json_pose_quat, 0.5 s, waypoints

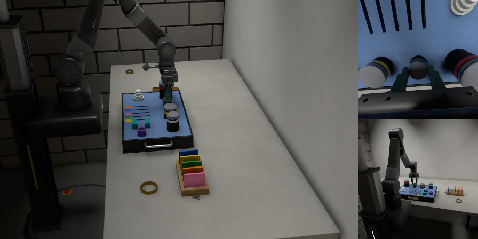R 464 -60 102, 0 0 -100, 0 100 0, 41. Base. Camera 314 -1698 903, 11 87 -49, 99 -13 -1
{"arm": {"position": [0.464, -0.060, 0.102], "rotation": [0.000, 0.001, 1.000, -0.001], "gripper": 0.041}, "base": [0.000, 0.000, 0.000]}

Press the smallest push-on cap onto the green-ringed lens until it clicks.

{"arm": {"position": [0.464, -0.060, 0.107], "gripper": 0.056}}
